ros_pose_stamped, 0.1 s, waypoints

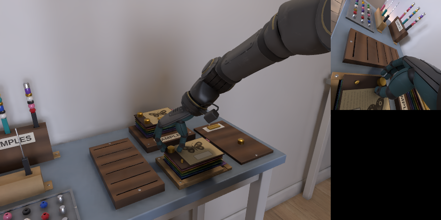R 496 -38 57, 0 0 -100, 71 70 0, 27, tips 13 19 104, 20 59 105, 5 59 105. Base. Camera 48 268 399, 77 -50 -40, -55 -84 -2
pose: {position: {x: 0.4965, y: -0.0377, z: 0.0575}, orientation: {x: -0.387, y: -0.922, z: 0.000, w: 0.000}}
gripper: {position: 0.0273}
thumb: {thumb_x: 0.0126, thumb_y: 0.0193, thumb_z: 0.1042}
index: {index_x: 0.0203, index_y: 0.0591, index_z: 0.1051}
middle: {middle_x: 0.0052, middle_y: 0.0592, middle_z: 0.1053}
base: {forward: 0.0000, left: 0.0000, turn_left: 0.000}

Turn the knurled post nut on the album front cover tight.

pose: {position: {x: 0.4980, y: -0.0557, z: 0.0816}, orientation: {x: -0.386, y: -0.923, z: -0.001, w: 0.000}}
gripper: {position: 0.0281}
thumb: {thumb_x: 0.0127, thumb_y: 0.0185, thumb_z: 0.1042}
index: {index_x: 0.0205, index_y: 0.0595, index_z: 0.1051}
middle: {middle_x: 0.0052, middle_y: 0.0601, middle_z: 0.1053}
base: {forward: 0.0002, left: -0.0007, turn_left: 0.000}
